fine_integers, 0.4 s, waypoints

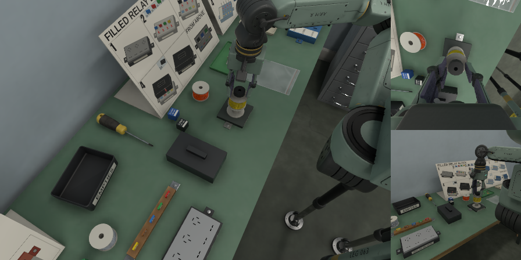R 531 -120 117, 0 0 -100, -98 -21 0, 41. Base. Camera 403 374 694, 26 -46 -85, -88 -48 -1
53082,-11957,11661,24423,-19727,16,4092,0,0,0

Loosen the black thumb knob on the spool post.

53063,-11939,11656,13546,-28321,28,4095,4,3,0
